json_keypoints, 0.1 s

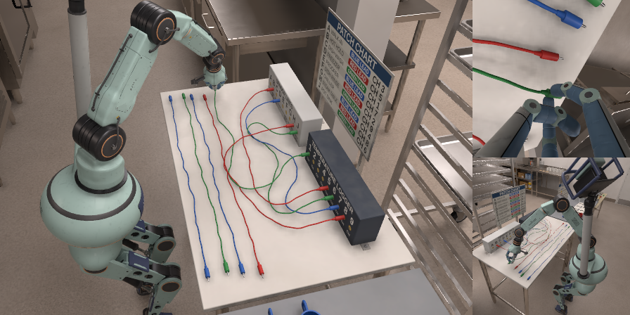R 404 412 48, 10 42 -90, 19 88 43, 17, tips 0 28 101, 11 1 143, -11 1 143. Base. Camera 132 -1050 1037, 18 71 -68, 97 -24 0
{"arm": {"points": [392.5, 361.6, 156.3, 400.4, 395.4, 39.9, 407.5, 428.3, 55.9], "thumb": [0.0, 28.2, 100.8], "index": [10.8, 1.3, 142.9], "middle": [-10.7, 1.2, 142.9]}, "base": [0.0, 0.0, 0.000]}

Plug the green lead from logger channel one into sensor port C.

{"arm": {"points": [400.4, 352.7, 170.4, 415.3, 390.9, 57.1, 422.6, 410.1, 66.8], "thumb": [0.0, 28.2, 100.7], "index": [-7.1, 0.1, 132.9], "middle": [7.4, -1.0, 133.1]}, "base": [0.1, 0.0, 0.000]}
